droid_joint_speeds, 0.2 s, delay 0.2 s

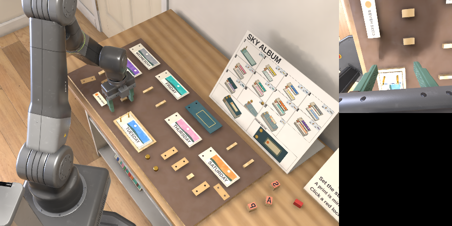R joints 6 39 108 0 33 129, 437 -108 67, 0 0 -100, 71 -71 0, 72. Torso joints 473. Base. Camera -429 -420 1208, 59 9 -80, 15 -99 0

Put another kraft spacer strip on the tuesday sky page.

[-0.28, 0.24, -0.53, 0.00, 0.29, 0.28, 0.35, 0.000, 0.000, 0.000, 0.00]
